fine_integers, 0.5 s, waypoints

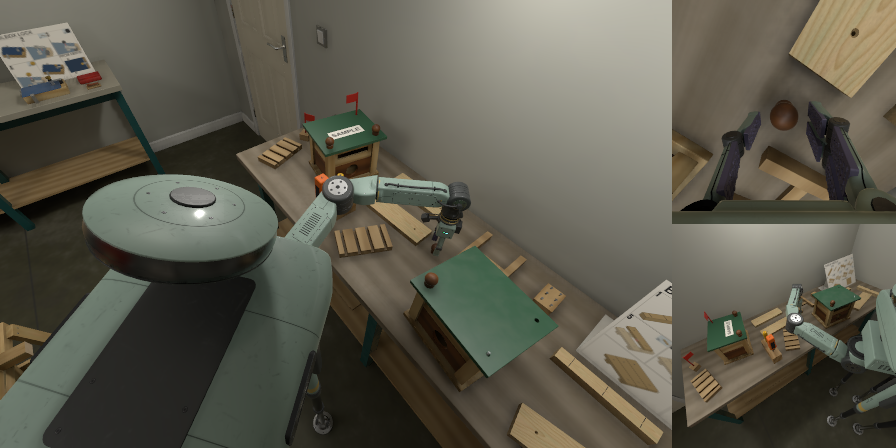R 638 -462 46, 0 0 -100, 100 -7 0, 56. Base. Camera -102 -267 957, 63 16 -76, 24 -97 0
63791,-46154,4608,22993,21359,45,5626,0,0,0

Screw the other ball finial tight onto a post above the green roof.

63778,-46168,3224,23007,21357,17,364,-18,-8,0
